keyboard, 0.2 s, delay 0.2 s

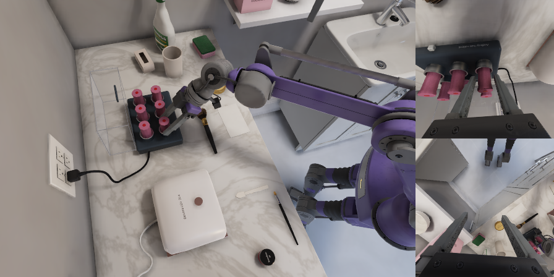R 325 400 624, 0 100 0, -46 0 -89, 80. L -92 642 377, -61 77 -19, 30 0 -95, 43. Camera 724, 5 89 46, 100 -6 0

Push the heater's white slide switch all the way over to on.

L> d17 r19 w13 j1
